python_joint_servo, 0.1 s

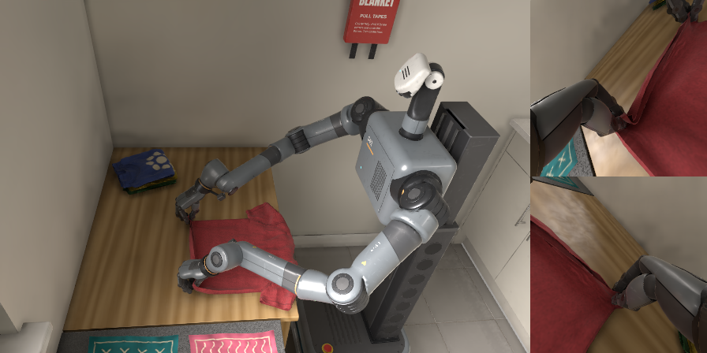R joints 37 33 -45 76 31 -50 30, 697 -165 36, 3 1 -100, 97 23 3, 0, tips 15 39 124, 24 51 125, 6 53 126, -13 47 121. L joints 49 40 -66 80 40 -42 40, 680 114 35, 2 0 -100, -93 36 -2, 0, tips 15 -38 124, 24 -50 125, 6 -49 126, -13 -48 121. Torso joints 637. Base. Camera 646 901 1156, -15 -75 -65, -99 14 8
right.servo_j([0.653, 0.577, -0.778, 1.324, 0.542, -0.870, 0.528])
right.gripper.move(0.000)
right.move_thumb(0.015, 0.039, 0.124)
right.move_index(0.024, 0.051, 0.125)
right.move_middle(0.006, 0.053, 0.126)
right.move_ring(-0.013, 0.047, 0.121)
left.servo_j([0.848, 0.705, -1.157, 1.394, 0.689, -0.738, 0.692])
left.gripper.move(0.000)
left.move_thumb(0.015, -0.038, 0.124)
left.move_index(0.024, -0.050, 0.125)
left.move_middle(0.006, -0.049, 0.126)
left.move_ring(-0.013, -0.048, 0.121)
torso.move(0.637)
base.move(0.000, 0.000, 0.000)

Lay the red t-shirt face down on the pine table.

right.servo_j([0.677, 0.564, -0.781, 1.281, 0.568, -0.863, 0.506])
right.move_thumb(0.022, 0.076, 0.106)
right.move_index(0.022, 0.028, 0.114)
right.move_middle(0.006, 0.039, 0.119)
left.servo_j([0.874, 0.679, -1.162, 1.337, 0.729, -0.731, 0.656])
left.move_thumb(0.021, -0.072, 0.107)
left.move_index(0.022, -0.029, 0.114)
left.move_middle(0.006, -0.038, 0.119)
left.move_ring(-0.012, -0.048, 0.121)
